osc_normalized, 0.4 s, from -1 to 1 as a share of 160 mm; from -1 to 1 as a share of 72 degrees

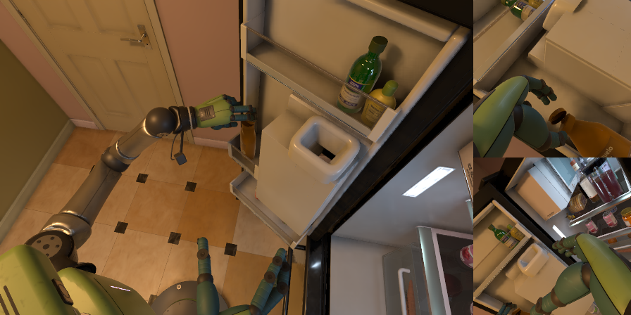R 342 -135 1495, 81 56 -17, 57 -82 1, 96, tips 15 -12 123, 21 106 124, 4 106 125, -13 107 122, -28 104 102. L 627 131 1321, 74 -19 -64, -42 62 -66, 54, tips 15 -12 125, 23 -81 125, 6 -82 125, -10 -40 66, -21 -39 59. Camera 285 -195 1901, 36 37 -86, 69 -72 -2

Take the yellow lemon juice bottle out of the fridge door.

[0.000, 0.000, 0.000, 0.000, 0.000, 0.000, -1.00, 0.000, 0.000, 0.000, 0.000, 0.000, 0.000, 0.000, 0.000, 0.000, 0.000, 0.000, 0.000, 0.000, 0.000, 0.000, 0.092, -0.046, 0.071, 0.000, 0.000, 0.000, -0.13, 0.000, 0.000, 0.000, 0.000, 0.000, 0.000, 0.000, 0.000, 0.000, 0.000, 0.000, 0.000, 0.000, 0.000, 0.000]
